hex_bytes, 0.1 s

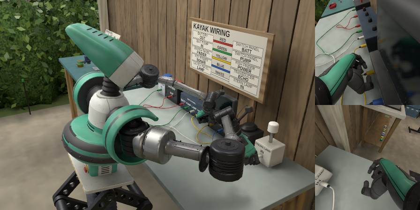R 364 684 947, 25 91 35, 46 20 -86, 13, tips 17 27 106, 18 67 108, 6 43 74, -10 40 66, -21 39 59. L 289 759 1386, 40 92 6, 56 -20 -80, 13, tips 17 -27 107, 17 -67 108, 7 -43 74, -10 -41 65, -21 -40 59. Base. Camera 805, 0 42 91, 100 1 0

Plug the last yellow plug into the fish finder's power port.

800800800800800800DC980080080080080080080080080080080080080080080076D7F676A800800800DC1800800800800800800800800800800800800800800800800800800
